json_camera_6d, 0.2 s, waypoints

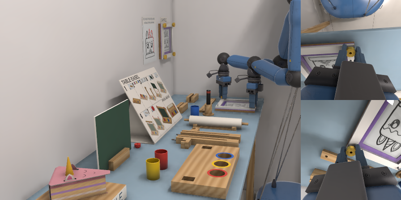R 435 -23 2156, 3 98 22, 29 20 -94, 26. L 548 26 1921, 3 98 22, -57 19 -80, 24. Base. Camera 505, -3 -98 -22
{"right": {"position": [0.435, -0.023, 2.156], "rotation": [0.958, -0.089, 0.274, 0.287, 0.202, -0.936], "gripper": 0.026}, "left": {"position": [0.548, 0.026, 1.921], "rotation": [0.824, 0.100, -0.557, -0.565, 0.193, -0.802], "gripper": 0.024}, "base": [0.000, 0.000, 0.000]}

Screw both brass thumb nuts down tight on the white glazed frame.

{"right": {"position": [0.435, -0.023, 2.156], "rotation": [0.992, -0.001, -0.124, -0.121, 0.221, -0.968], "gripper": 0.038}, "left": {"position": [0.546, 0.027, 1.922], "rotation": [0.534, 0.169, -0.828, -0.845, 0.138, -0.517], "gripper": 0.037}, "base": [0.000, 0.000, 0.000]}
